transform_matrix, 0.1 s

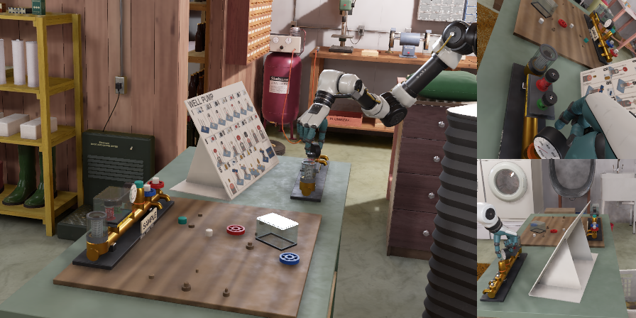R 466 -404 988, -3 -1 -100, 99 17 -3, 36, tips 15 12 124, 15 82 125, 6 44 73, -10 40 65, -22 40 59. Base. Camera 1891 808 1482, -65 -71 -28, -75 66 4
matrix: -0.167 0.985 -0.031 0.466 0.986 0.167 -0.014 -0.404 -0.008 -0.033 -0.999 0.988; gripper: 0.036; thumb: 0.015 0.012 0.124; index: 0.015 0.082 0.125; middle: 0.006 0.044 0.073; ring: -0.010 0.040 0.065; little: -0.022 0.040 0.059
base: 0.000 0.000 0.000

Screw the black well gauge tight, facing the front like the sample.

matrix: 0.306 0.952 -0.023 0.467 0.952 -0.306 -0.002 -0.403 -0.009 -0.022 -1.000 0.987; index: 0.015 0.081 0.125; middle: 0.006 0.044 0.074; little: -0.021 0.039 0.059
